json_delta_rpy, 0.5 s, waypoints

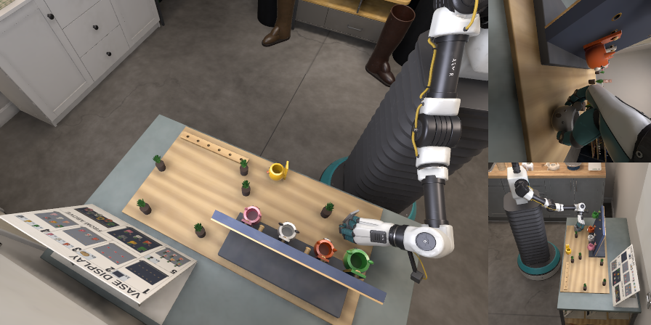R 471 -287 39, -55 -18 -81, 31 -95 0, 47, tips 15 12 125, 24 74 125, 6 74 125, -10 40 63, -21 39 57. Base. Camera 805 -565 914, -49 -11 -86, -20 98 -1

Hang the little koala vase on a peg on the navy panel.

{"arm": {"position": {"x": 5.2, "y": -4.6, "z": 25.3}, "rotation": {"roll": 1.5, "pitch": -0.1, "yaw": 3.5}, "grip": 0.33, "thumb": {"thumb_x": 0.9, "thumb_y": 12.6, "thumb_z": -0.9}, "index": {"index_x": -1.1, "index_y": -6.8, "index_z": -0.8}, "middle": {"middle_x": -0.1, "middle_y": -6.8, "middle_z": -0.8}, "ring": {"ring_x": 0.1, "ring_y": 0.0, "ring_z": -4.7}, "little": {"little_x": 0.5, "little_y": 0.3, "little_z": -3.5}}, "base": {"forward": 0.0, "left": 0.1, "turn_left": 0.0}}
